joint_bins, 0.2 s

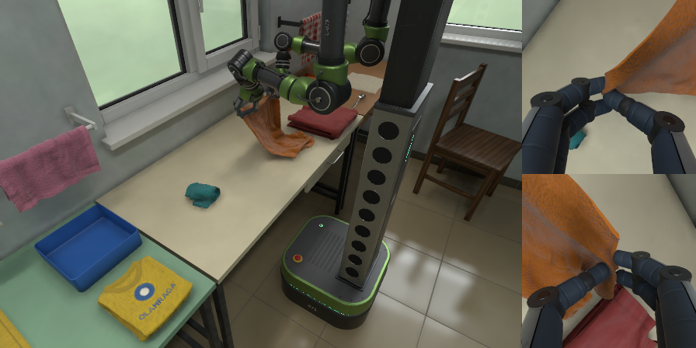R joints -16 -6 103 25 -100 52, 449 -85 373, 40 0 -92, 73 -60 32, 3, tips 0 -8 142, 12 12 145, -12 12 146. L joints -6 -11 110 27 -101 46, 440 140 386, 43 -1 -90, -67 -67 -32, 0, tips 0 3 141, 12 -8 145, -12 -2 143. Torso joints 842. Base. Camera -282 1031 979, 46 -64 -62, -82 -57 -3

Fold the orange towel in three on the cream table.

129 125 142 126 130 129 0 128 128 128 128 128 128 128 128 128 127 127 140 128 128 131 0 128 128 128 128 128 128 128 128 128 128 128 128 128
